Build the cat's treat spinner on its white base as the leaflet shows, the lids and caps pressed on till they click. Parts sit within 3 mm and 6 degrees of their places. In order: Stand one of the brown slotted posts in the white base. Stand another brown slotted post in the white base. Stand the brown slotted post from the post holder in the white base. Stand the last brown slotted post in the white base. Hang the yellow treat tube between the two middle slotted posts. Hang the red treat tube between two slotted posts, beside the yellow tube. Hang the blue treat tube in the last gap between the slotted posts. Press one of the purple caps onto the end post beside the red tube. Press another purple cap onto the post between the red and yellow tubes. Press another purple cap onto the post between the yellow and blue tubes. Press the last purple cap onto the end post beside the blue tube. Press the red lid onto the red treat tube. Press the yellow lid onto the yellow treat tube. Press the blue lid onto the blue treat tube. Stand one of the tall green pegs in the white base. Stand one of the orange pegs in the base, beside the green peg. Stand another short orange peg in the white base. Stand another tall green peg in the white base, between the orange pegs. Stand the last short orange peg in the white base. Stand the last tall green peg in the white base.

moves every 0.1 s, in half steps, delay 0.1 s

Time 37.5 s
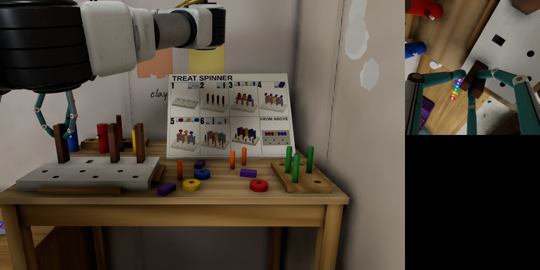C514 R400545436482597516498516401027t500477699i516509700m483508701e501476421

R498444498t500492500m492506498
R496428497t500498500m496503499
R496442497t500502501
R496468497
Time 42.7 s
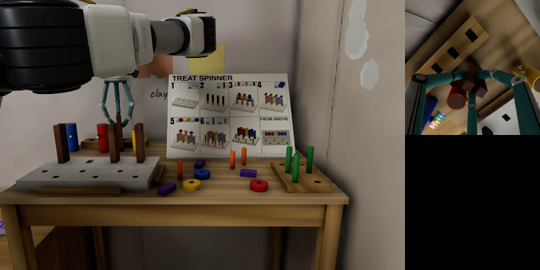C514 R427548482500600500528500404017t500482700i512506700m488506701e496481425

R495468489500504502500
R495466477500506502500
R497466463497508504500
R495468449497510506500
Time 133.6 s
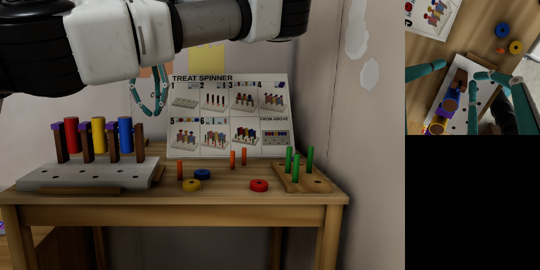C514 R470531431504600498494498400040t500439700i508504700m493505700e535475381

R620530510498506484500
R620530510498506484500
R620530510498506482500e519522450
R620530510498504482500e516518454
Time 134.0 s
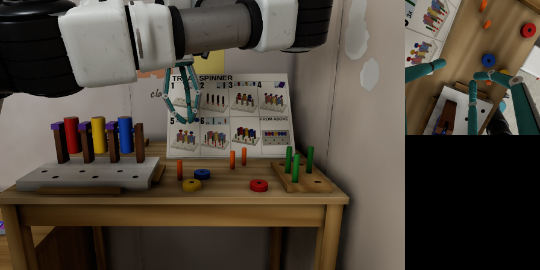C514 R496537433514599496490497401040t500439700i508504700m493505700e541481369

R620530510498504482500e514516457
R620530508498504482500e511518459
R620532508498506482500e511518463
R620532508500506482500e508516467
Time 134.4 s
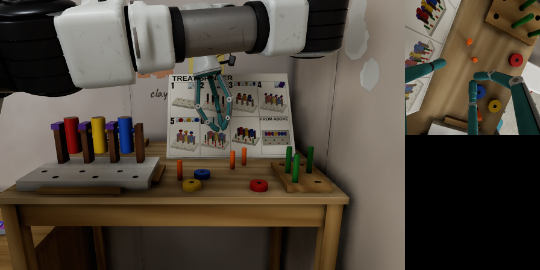C514 R516542435523597494487497401040t500439700i508504700m493505700e542483364

R618532509500506482500
R620532510500504482500
R618534509500504482500
R618536509500504482500
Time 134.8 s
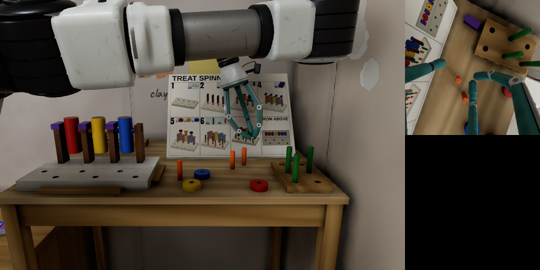C514 R541549437533594492483498401040t500439700i508504700m493505700e544487358

R614538507500504482500
R606536508500504484500
R590534506500504486500
R574530506502502488500
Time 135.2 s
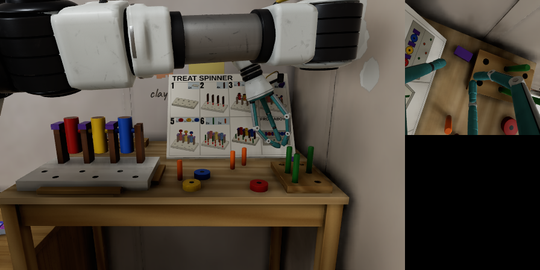C514 R561556439542590490480498402040t500439700i508504700m493505700e544489357

R550530503501502490500
R530526500
R512516500
hold
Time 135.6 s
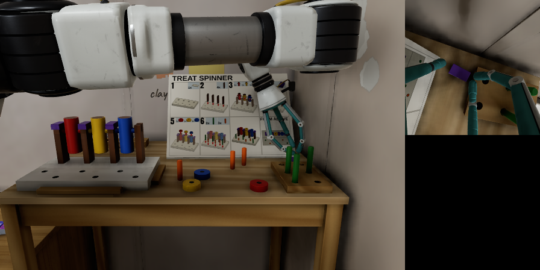C514 R569562439545589490479499402040t500439700i508504700m493505700e544490358

R496498497500500498500
R496498497
hold
hold
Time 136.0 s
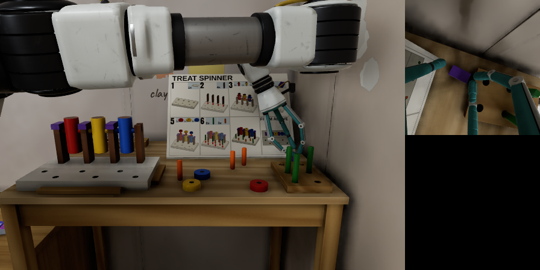C514 R569562439546588490479500402040t500439700i508504700m493505700e544490358

hold
hold
R498494500
hold
hold
R496496497
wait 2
R498500498
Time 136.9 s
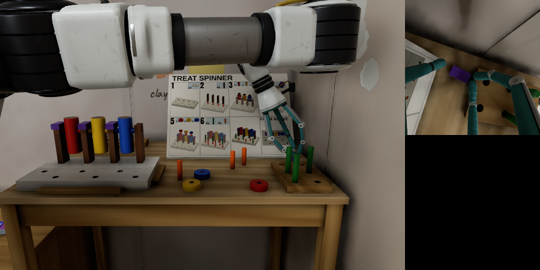C514 R569561440546588490479500402040t500439700i508504700m493505700e544490358

R498504498
R498508498502498500500
R496510497
R497512496
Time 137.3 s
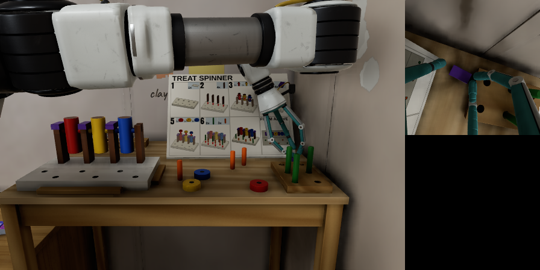C514 R569563440546588491480500402040t500439700i508504700m493505700e544490358

R497512496500498500500
R498512498
R498510498
R498510498
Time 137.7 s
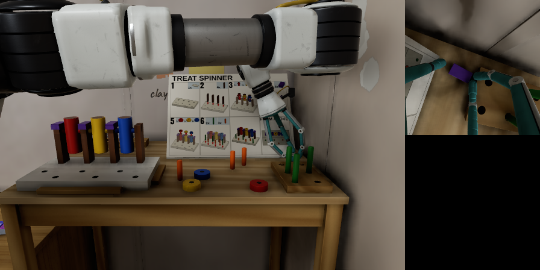C514 R569566439546588491481500402040t500439700i508504700m493505700e544491357

R498510498
R498510500
R498508502
R498508502
